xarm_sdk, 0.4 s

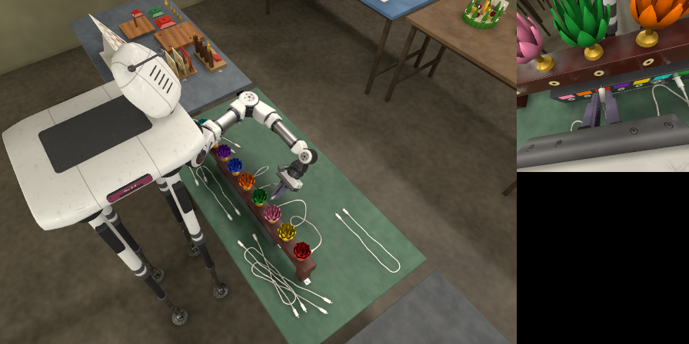R 479 -246 932, -71 2 -71, 3 100 0, 10. Base. Camera -20 -858 2248, 32 47 -82, 81 -58 -2
arm.set_servo_cartesian([479.1, -245.6, 932.1, 180.0, -45.1, 178.4])
arm.set_gripper_position(79)
base.move(0.0, 0.0, 0.0)

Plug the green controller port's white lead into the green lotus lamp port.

arm.set_servo_cartesian([473.5, -245.4, 931.8, 180.2, -44.9, 178.1])
arm.set_gripper_position(4)
base.move(-0.2, 0.0, 0.0)
